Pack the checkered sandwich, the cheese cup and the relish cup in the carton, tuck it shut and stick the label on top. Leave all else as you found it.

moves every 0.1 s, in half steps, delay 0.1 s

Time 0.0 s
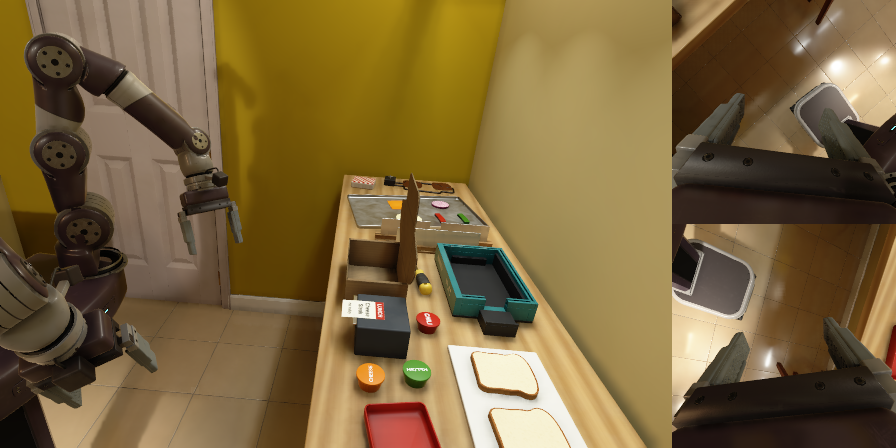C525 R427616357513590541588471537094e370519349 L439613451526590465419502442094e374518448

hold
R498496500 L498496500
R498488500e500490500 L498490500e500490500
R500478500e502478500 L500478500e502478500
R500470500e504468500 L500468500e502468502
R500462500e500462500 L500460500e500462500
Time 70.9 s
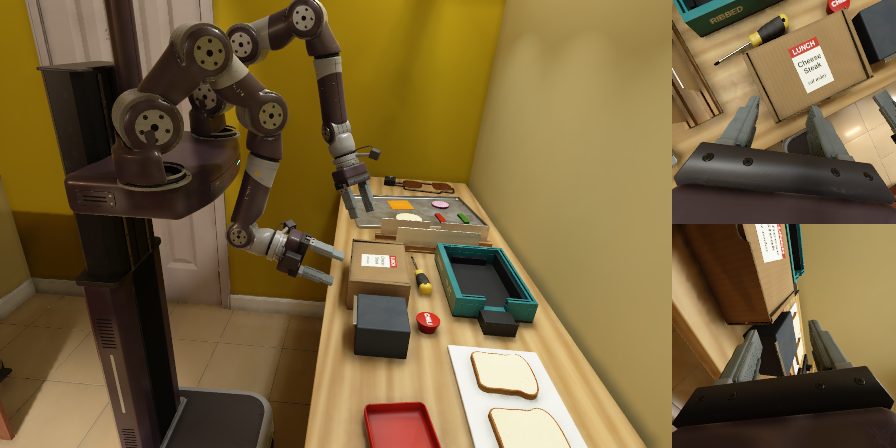C525 R507623453595531492531405497060e462538465 L524610504536588470437500422060e481492522

done
